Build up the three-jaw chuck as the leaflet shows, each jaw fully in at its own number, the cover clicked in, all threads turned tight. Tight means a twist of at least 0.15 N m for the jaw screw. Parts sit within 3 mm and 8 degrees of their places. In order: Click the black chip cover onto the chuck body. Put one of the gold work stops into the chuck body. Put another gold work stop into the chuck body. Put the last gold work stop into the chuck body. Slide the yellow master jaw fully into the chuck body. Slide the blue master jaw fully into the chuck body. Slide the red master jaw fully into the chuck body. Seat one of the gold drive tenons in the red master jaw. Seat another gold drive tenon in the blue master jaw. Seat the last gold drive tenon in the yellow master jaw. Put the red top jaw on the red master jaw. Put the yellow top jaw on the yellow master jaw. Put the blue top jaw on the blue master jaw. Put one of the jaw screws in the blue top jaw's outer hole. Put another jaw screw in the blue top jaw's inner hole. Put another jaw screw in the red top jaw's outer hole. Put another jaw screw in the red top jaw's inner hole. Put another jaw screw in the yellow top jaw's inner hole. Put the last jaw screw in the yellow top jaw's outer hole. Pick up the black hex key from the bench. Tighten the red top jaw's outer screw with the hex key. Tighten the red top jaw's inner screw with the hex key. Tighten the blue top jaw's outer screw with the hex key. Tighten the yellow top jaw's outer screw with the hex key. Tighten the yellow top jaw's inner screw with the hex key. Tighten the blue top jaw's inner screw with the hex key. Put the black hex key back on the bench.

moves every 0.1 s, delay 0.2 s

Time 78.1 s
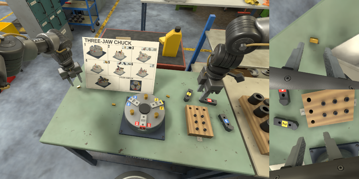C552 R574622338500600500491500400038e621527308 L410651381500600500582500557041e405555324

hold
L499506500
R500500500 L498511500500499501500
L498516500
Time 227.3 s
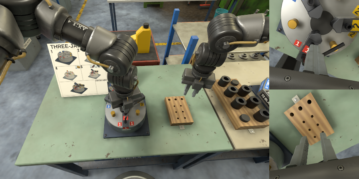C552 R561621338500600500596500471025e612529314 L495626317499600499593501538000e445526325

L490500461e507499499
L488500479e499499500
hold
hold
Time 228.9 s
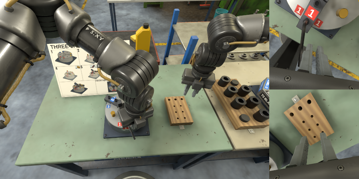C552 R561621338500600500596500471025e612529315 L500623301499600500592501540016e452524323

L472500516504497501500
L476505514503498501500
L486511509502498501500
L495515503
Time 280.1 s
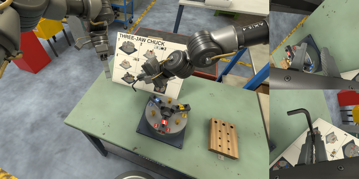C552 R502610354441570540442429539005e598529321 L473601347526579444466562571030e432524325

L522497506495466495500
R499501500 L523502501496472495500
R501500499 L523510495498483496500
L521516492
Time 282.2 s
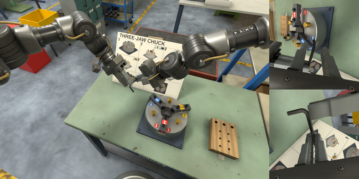C552 R501612355441570540442429539005e596531322 L493612343558571461440570538030e408552325

L504504497
hold
hold
hold
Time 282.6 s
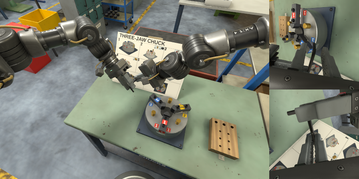C552 R501612355441570540442429539005e596531322 L495614342558571461440570538030e409553326

L499500500500500500470
hold
hold
hold
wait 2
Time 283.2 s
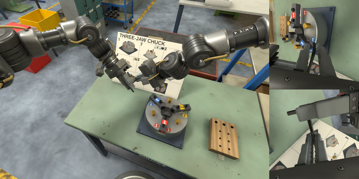C552 R501612355441570540442429539005e596531322 L495614342558571461440570538012e409553326

hold
hold
R500500500500500500520
hold
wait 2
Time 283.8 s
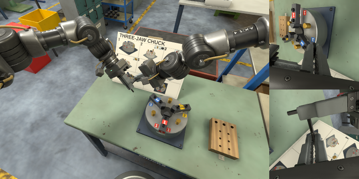C552 R501612355441570540442429539012e596531322 L495614342558571461440570538005e409553326

hold
hold
R502497498
R505493496
R510487493
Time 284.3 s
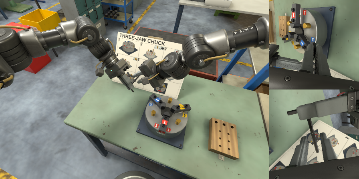C552 R501612355441570540442429539025e596531322 L495614342558571461440570538005e409553326

R515482490
R523483488499504498500
R532490489496512495500
R538499491493520492500
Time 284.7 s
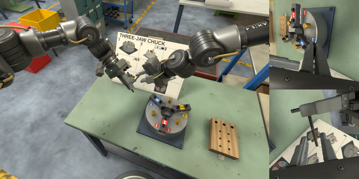C552 R506606351442571540442429540025e602526319 L495614342558571461440570538005e409553325

R541507493490526490500e482467496
R542511494488529489500e476469498
R542512494488529490500e481483501
R542512493487529492500
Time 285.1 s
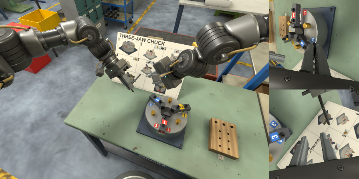C552 R522608348464581546451442565025e598515317 L495615342558571461440570538005e409553326

R544512492486530493500
R544512492485530494500
R541512491485529496500e506506500
R540511491485529497500e514511499
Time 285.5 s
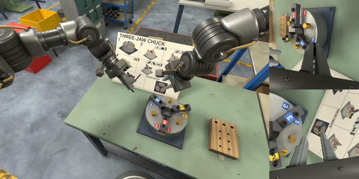C552 R538612346489591539476459588025e595511316 L495615342558571461440570538005e409553326

R540512490484529499500e518511497
R540511490485529500500
R538511489485529502500
R534509489486527503500
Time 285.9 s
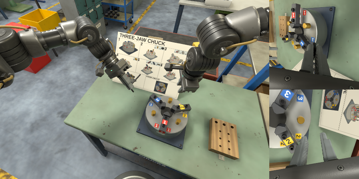C552 R554616342502598521512479597025e602515315 L495614342558571461440570538005e409553325

R530508491488524504500e528518491 L500500499
R523506493491518503500e527519492
R517505495493513503500
R511503497496509502500
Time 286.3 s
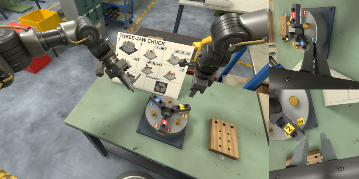C552 R564619339502600505541494591025e609519313 L495615342558571461440570538005e409553326

hold
hold
R499499500
hold
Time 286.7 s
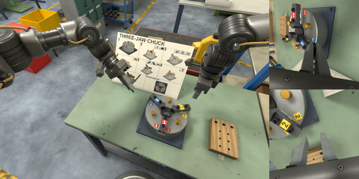C552 R568621338500600500550500586025e615523311 L495615341558571461440570538005e409554326

hold
hold
B500500497
B500500486
B500500470
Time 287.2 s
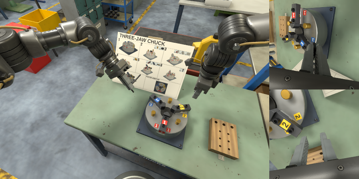C552 R568621338500600500550500586025e615523310 L495615341558571461440570538005e409554326

R502500499 L502499500 B500500454
B500500441
R504500499 L504499499 B500500431
L503500499 B500500425
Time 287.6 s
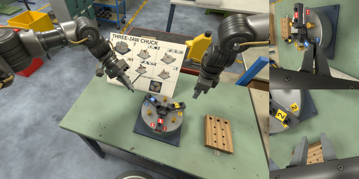C552 R568621338500600500550499587025e616523310 L496615341558571461440570538005e410554325

B500500423
B500500426
B500500431
L499500500500500500500 B500500438
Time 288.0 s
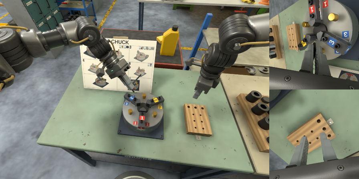C552 R568621338500600500550500586025e615523310 L496615341558571461440570538005e409554326

L499500500 B500500451
R499500500 B500500466
L497499500 B500500482
R497500500
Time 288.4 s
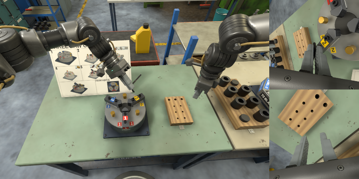C552 R568621338500600500550500587025e615523310 L496615342558572460440570538005e409553326

R496499501 L496500500
hold
R500500500
hold
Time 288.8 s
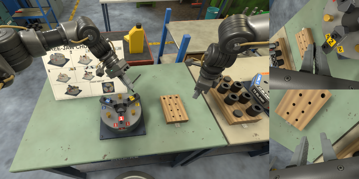C552 R568621338500600500550500587025e615523311 L495615342558571461440570538005e409554326

hold
hold
hold
L499500499501504501500
